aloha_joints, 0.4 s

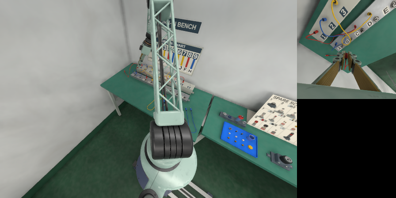R joints 53 53 81 31 52 -113, 695 -641 1006, 32 26 -91, -64 77 0, 12. Torso joints 224. Base. Camera 23 147 1648, 36 -52 -78, -82 -57 0
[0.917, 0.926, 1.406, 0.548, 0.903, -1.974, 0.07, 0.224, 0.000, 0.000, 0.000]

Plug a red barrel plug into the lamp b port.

[0.979, 0.975, 1.342, 0.613, 0.957, -2.030, 0.00, 0.224, 0.000, 0.000, 0.000]
